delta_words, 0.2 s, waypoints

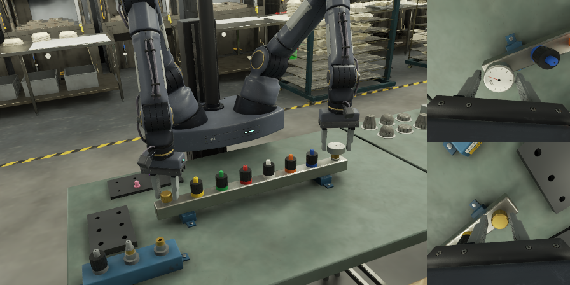R -162 527 841, -1 100 0, -97 -1 24, 40. L 352 508 1033, 0 100 0, -99 0 12, 64. Base. Camera 1437, -3 41 91, 100 7 0

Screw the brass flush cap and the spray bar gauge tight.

R right 1 up 1 away 1 ccw 10 close 22 L down 1 ccw 10 close 22 B500500500
